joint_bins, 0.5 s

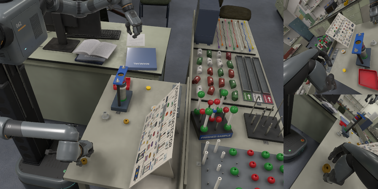R joints 5 44 -6 90 80 -85 -82, 458 -354 35, -1 0 -100, 7 100 0, 43, tips 17 17 124, 26 76 124, 6 77 124, -13 41 67. L joints 17 59 -1 118 74 -80 -7, 546 292 312, 0 0 -100, -77 64 -1, 11, tips 17 -27 107, 26 -65 109, 6 -44 75, -13 -40 66. Torso joints 752. Base. Camera 815 -923 958, -13 74 -66, 98 18 2

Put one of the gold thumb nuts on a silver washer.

129 124 125 119 126 133 120 115 128 128 128 128 128 128 128 128 128 128 128 128 128 128 128 128 128 128 128 31 128 128 128 128 128 128 128 128 128 128 128 128 128 128 128 128
